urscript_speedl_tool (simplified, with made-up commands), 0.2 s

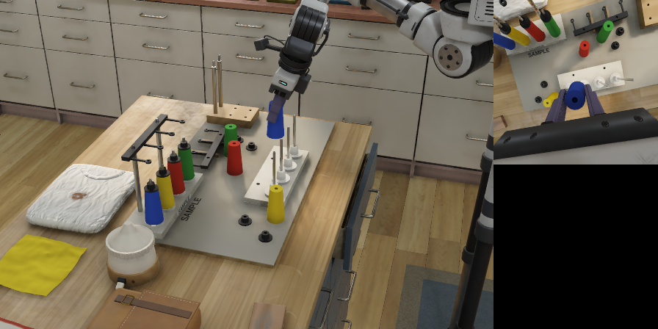R 56 683 1334, -29 95 10, 31 0 95, 32. Base. Camera 897, -1 52 85, 100 1 0

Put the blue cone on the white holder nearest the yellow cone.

speedl(in_tool([-0.032, -0.148, 0.002, 0.00, 0.00, 0.00]), a=5)
rq_move(191)
set_base([0.000, 0.000, 0.00])
